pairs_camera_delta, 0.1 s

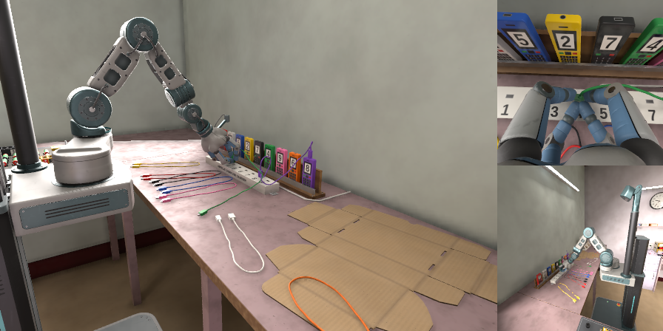R -70 -25 1298, 53 62 58, -3 70 -72, 10, tips 0 -21 155, 19 0 156, 0 8 152, -10 0 153. Base. Camera 416, 1 -95 -30

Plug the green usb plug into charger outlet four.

position x=+0 y=+8 z=+2 rotation rx=+0.0 ry=+0.0 rz=-0.1 grip=-10 thumb thumb_x=+0 thumb_y=+15 thumb_z=-8 index index_x=-23 index_y=+0 index_z=-13 middle middle_x=+0 middle_y=-15 middle_z=-10 ring ring_x=+16 ring_y=+0 ring_z=-10 | base forward=+0 left=+0 turn_left=+0.0
